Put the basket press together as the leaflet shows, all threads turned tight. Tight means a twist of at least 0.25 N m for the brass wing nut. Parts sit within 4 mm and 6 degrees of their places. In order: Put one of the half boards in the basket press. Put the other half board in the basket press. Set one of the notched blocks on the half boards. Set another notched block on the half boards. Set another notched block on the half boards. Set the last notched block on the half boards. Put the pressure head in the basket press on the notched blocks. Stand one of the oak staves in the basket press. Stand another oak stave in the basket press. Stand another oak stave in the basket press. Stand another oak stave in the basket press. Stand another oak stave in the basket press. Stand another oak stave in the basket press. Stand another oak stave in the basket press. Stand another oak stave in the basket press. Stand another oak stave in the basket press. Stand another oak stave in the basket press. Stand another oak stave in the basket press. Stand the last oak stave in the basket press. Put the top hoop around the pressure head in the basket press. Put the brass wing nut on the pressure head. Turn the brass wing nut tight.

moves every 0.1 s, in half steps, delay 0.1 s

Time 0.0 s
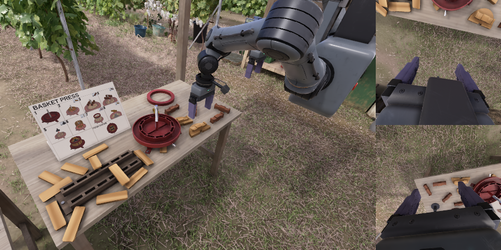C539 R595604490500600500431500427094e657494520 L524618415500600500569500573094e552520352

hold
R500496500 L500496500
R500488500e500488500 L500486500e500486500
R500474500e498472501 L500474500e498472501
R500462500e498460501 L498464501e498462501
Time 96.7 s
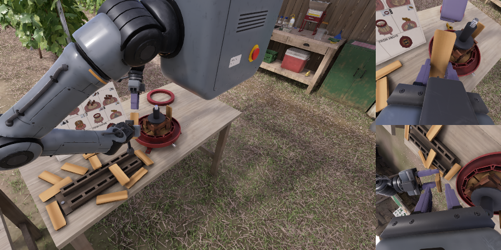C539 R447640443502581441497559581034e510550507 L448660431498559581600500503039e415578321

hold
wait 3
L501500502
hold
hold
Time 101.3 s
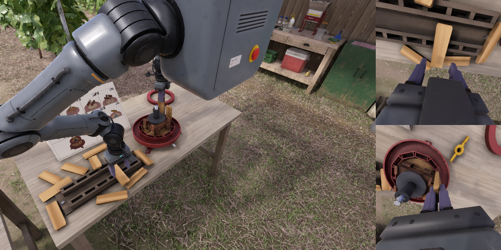C539 R475657492501600500523500597011e528543520 L440684384498600498571503571059e410575326

hold
hold
R504504498 L500524496
R507512497 L502546495498500501500
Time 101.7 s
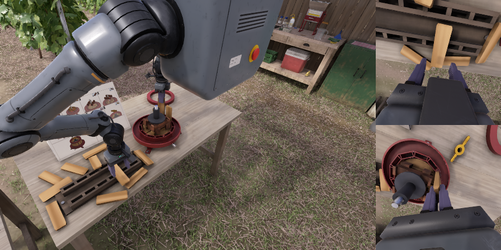C539 R475658492500600500522500597011e528544519 L440684384498600498571503571059e410575326

R507522497 L505546496
R502530499 L502536499
R500538500501502502500 L497532499
R500542500 L499530498e504508514
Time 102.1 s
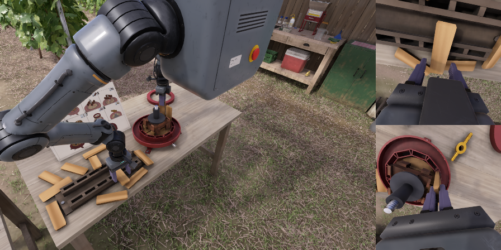C539 R476663492500600500523500597011e528547519 L441694383498600497571504571059e413579328

R500528500 L499518498e500504511
L498504501500500500500
R500500500
L501500502500500500460
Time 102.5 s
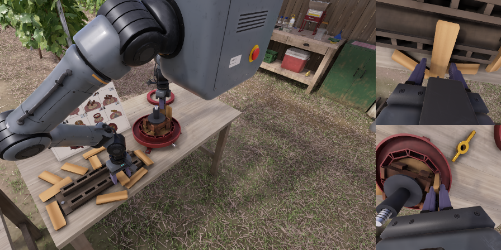C539 R476668492500600500523500597011e527550517 L441697383498600497571504571059e413581330

L500500500500500500460
L500500500500500500460
hold
hold
L500500500500500500460
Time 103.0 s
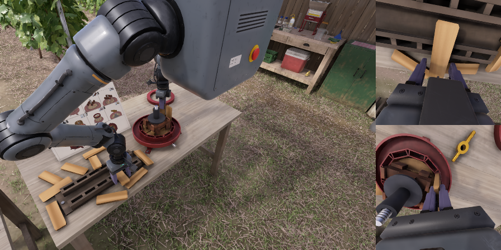C539 R476668492500600500523500597011e527550517 L441697383498600497571504571051e413581330

L500500500500500500460
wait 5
R500500500500500500513
hold
hold
hold
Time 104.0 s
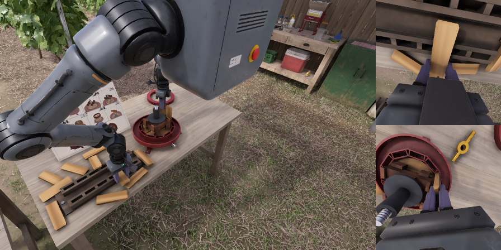C539 R476668492500600500523500597011e527550517 L441697383498600497571504571039e413581330

hold
hold
R500482500 L501482502500502500500
R499448498 L500450504502502499500
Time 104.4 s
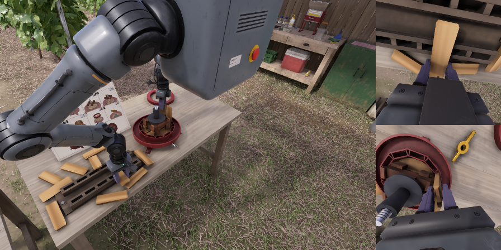C539 R476668492500600500523500597024e527550517 L441697383498600497571504570039e413581330

R491422489496498500500 L502434525515512500500
R477414466487494499500 L508438560536528502500
R466420445480490498500 L517444586550540505500
R459428433474488500500 L520446600561546511500
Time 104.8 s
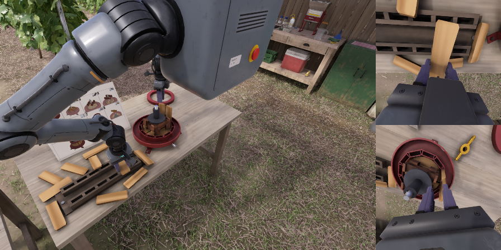C539 R473651487500600493520506598024e529543520 L442683392498599515581493559039e411575324

R451446421470488502500e470484491 L519444607566548518500e502488480
R446468408466486501500 L519442607567546524500
R438484400462486503500 L515440609567542530500
R438494398461486505500 L517440603567538535500
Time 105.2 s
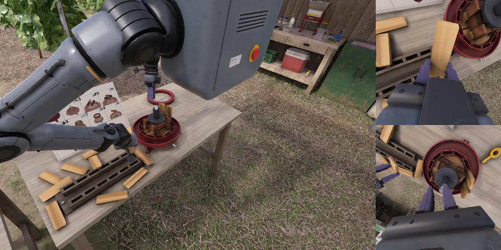C539 R462641468501595470510530595024e522540517 L446671415498580560597487521039e411572320

R440496397461486505510 L515452578551526528500
R437496396460486508500 L507476536526512515500
R450496421468488507500
R476498464
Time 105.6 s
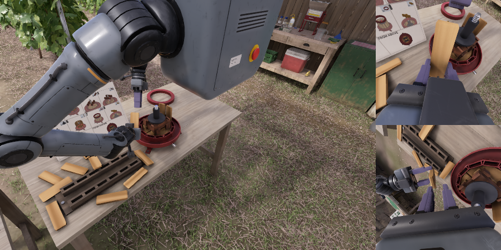C539 R449640446502583444499556583028e512548509 L448663428497559581600500503039e414578322

R496500495
R503500501
hold
R500500500 L500500500
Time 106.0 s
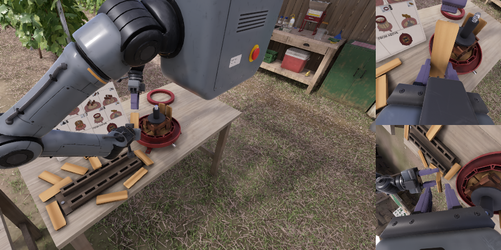C539 R447640443502581441497559581034e509550507 L448663428497559581600500503039e414578322

hold
hold
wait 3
R503516492
R506530482498502501500
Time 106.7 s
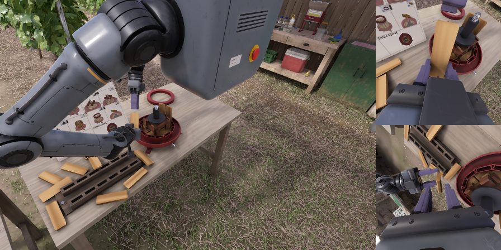C539 R447640443502581441497559581034e509550507 L448663428497559581600500503039e414578322

R506532478
R504526483
R500524485
R500524485501500502466
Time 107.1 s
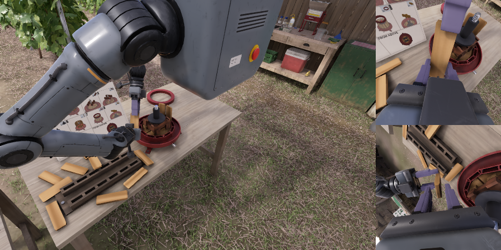C539 R449647439502581441498559580034e509554505 L448663428497559581600500503039e414578322

R500514489
R500504496
hold
hold
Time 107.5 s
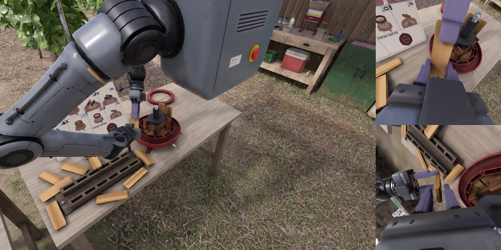C539 R449649437501581441497559581023e509556504 L448663428497559581600500503039e414578322

hold
L501500502499500498523
R499500498500500500500
hold
R499500498
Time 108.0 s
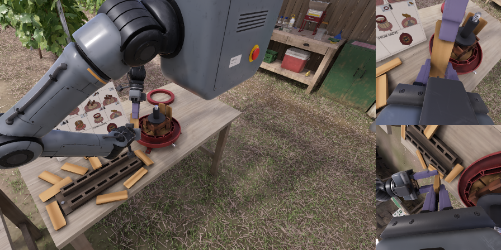C539 R449649437501581441498559581011e509556504 L448663428497559581600500504039e414578322

L500500500500500500500
hold
L501498493498502501500
L503488460493504503500
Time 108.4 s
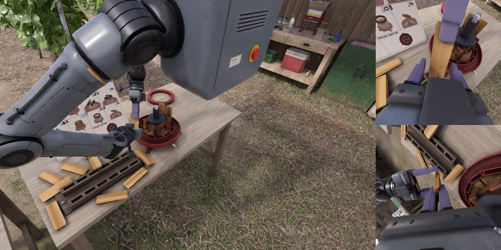C539 R449649437501581441498559581011e509556504 L448663429497559581600500504062e414578322

R500496506502500499500 L506484426482508508494
R507478538510496502500 L512520415459518517500
R517460577522492506500 L518560423439530526500e478482516
R527462606537486506500 L521574432433538526500e477498544
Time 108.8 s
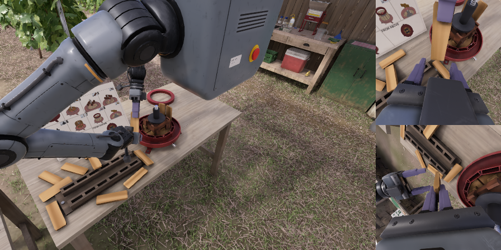C539 R449647440501583444496556582011e509554506 L450663415498572570600507496062e412571316

R530472609546482507500 L519576427431542522500e481512562
R529486605551478507500 L515572422433542515500e482520581
R530498607554476505500e493440505 L512564430437540509500e491532593
R529502609547480504500e500452504 L505562446448532506500e508542586
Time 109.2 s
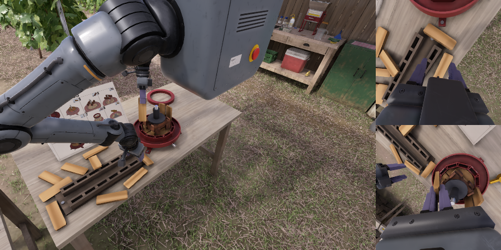C539 R455641464501596473482526595011e513539512 L455679399500596527591511461056e408573328

R531502611533486501500e520466516 L505564465467520503500e516542565
R530514598518492501500 L505552481481512501500
R522536569 L501526493
R511560537502500499500 L499506498
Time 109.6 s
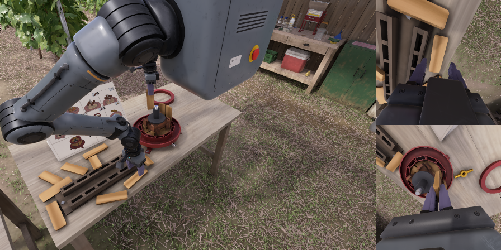C539 R461642487500600499471501596011e516532515 L456692390500600501582501443056e410581342

R504578514
R501566502
R500532500
R498506501
